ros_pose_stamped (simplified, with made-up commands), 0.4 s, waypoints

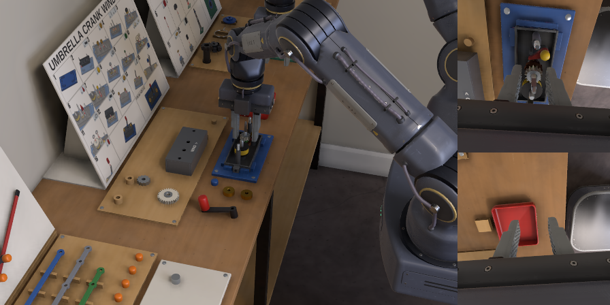R 493 -353 110, 0 0 -100, -100 -3 0, 38. L 500 -112 50, 0 0 -100, -100 -4 0, 32. Base. Camera 147 1218 1010, 23 -77 -59, -96 -29 1
right_pose: {position: {x: 0.4927, y: -0.3534, z: 0.1097}, orientation: {x: 0.718, y: -0.696, z: -0.001, w: 0.002}}
right_gripper: {position: 0.0377}
left_pose: {position: {x: 0.5001, y: -0.1120, z: 0.0499}, orientation: {x: 0.720, y: -0.694, z: -0.001, w: 0.001}}
left_gripper: {position: 0.0321}
base: {forward: 0.0000, left: 0.0000, turn_left: 0.000}

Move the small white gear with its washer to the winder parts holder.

right_pose: {position: {x: 0.4927, y: -0.3533, z: 0.1097}, orientation: {x: 0.718, y: -0.696, z: -0.001, w: 0.002}}
left_pose: {position: {x: 0.4999, y: -0.1115, z: 0.0501}, orientation: {x: 0.720, y: -0.694, z: 0.000, w: -0.001}}
left_gripper: {position: 0.0101}
base: {forward: 0.0001, left: -0.0001, turn_left: 0.000}
